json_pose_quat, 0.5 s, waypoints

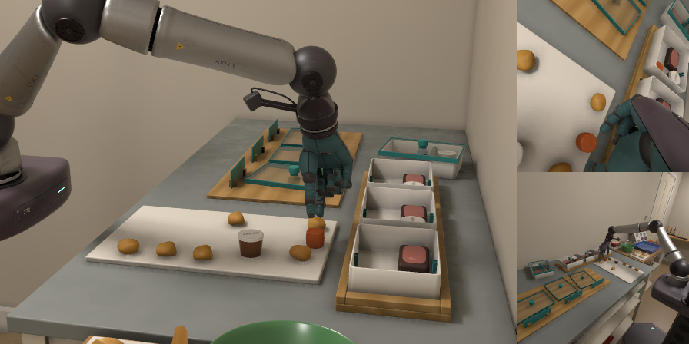R 652 27 925, 4 -33 -94, 12 94 -33, 26, tips 15 18 125, 15 75 126, 6 43 75, -10 40 66, -21 39 60. Base. Camera 800 -1045 1322, -21 93 -30, 97 22 0
{"arm": {"position": [0.652, 0.027, 0.925], "rotation": [0.032, 0.056, 0.984, -0.168], "gripper": 0.026, "thumb": [0.015, 0.018, 0.125], "index": [0.015, 0.075, 0.126], "middle": [0.006, 0.043, 0.075], "ring": [-0.010, 0.040, 0.066], "little": [-0.021, 0.039, 0.060]}, "base": [0.000, 0.000, 0.000]}

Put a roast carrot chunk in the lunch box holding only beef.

{"arm": {"position": [0.651, 0.027, 0.904], "rotation": [0.029, 0.060, 0.983, -0.170], "thumb": [0.015, 0.019, 0.125], "index": [0.015, 0.075, 0.125], "middle": [0.006, 0.044, 0.074], "ring": [-0.010, 0.040, 0.067]}}
